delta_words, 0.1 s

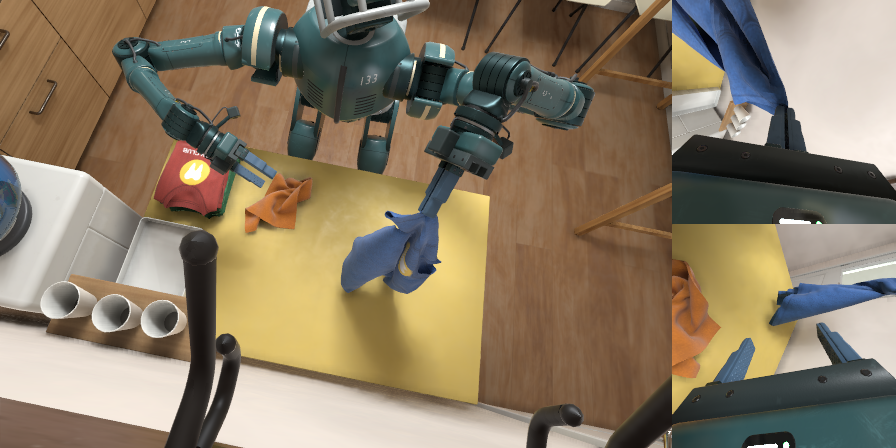R -119 788 382, 81 43 -39, 39 -90 -19, 87. L 176 526 211, -40 53 -75, 23 -73 -64, 2. Base. Camera 1796, 6 94 33, 100 -6 0

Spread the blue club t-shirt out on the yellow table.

R right 8 up 4 near 3 tipnear 2 ccw 3 tipright 5 open 3 L right 11 up 37 away 1 tipnear 5 ccw 2 tipleft 1 close 1 B500500500
